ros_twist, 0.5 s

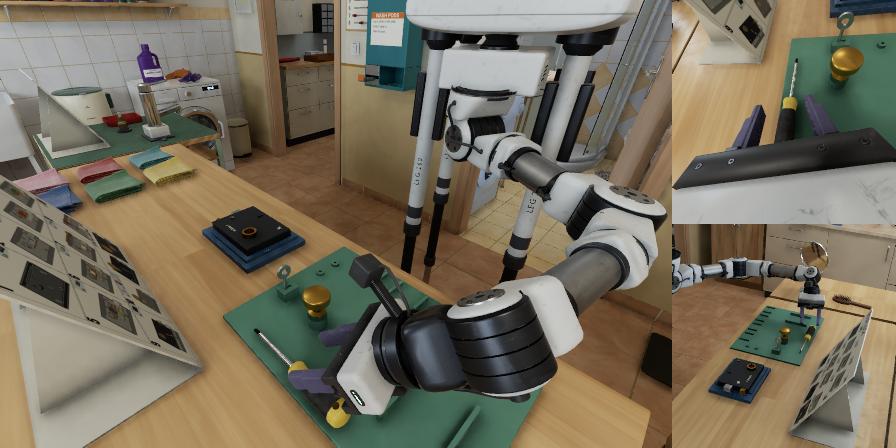R 847 -5 81, 5 -78 -62, -100 -7 0, 56. Base. Camera 1050 165 435, -70 -48 -52, -56 83 -1

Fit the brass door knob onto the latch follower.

twist: {linear: {x: -0.118, y: -0.095, z: 0.072}, angular: {x: 0.46, y: 0.17, z: 0.95}}
gripper: {position: 0.056}
cmd_vel: {linear: {x: 0.000, y: 0.000}, angular: {z: 0.000}}
